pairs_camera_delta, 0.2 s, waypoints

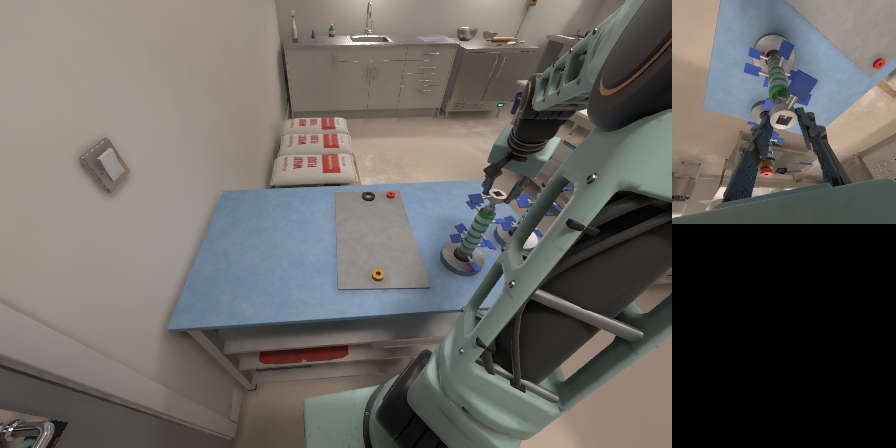R 415 -83 633, 28 42 86, -74 -48 47, 41. Base. Camera 680, 0 -71 -71

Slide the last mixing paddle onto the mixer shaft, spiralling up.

position x=+0 y=+9 z=+8 rotation rx=-0.1 ry=+0.0 rz=+0.0 grip=-10 | base forward=+0 left=+0 turn_left=+0.0
